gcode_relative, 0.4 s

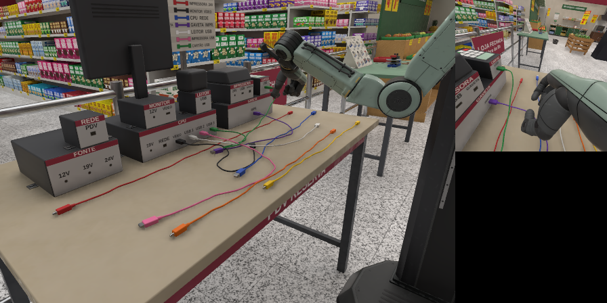R 36 -607 129, -8 -46 -89, -99 12 2, 14, tips 22 33 129, 23 80 130, 8 52 89, -14 49 79. Base. Camera 1024 -12 365, -70 -61 -37, -65 76 -3

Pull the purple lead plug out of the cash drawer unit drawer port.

G91 G1 X-23.8 Y9.1 Z-33.5 A1.6 B-0.1 C1.0 S13.8
M100 (base) 0.3 0.0 0.0
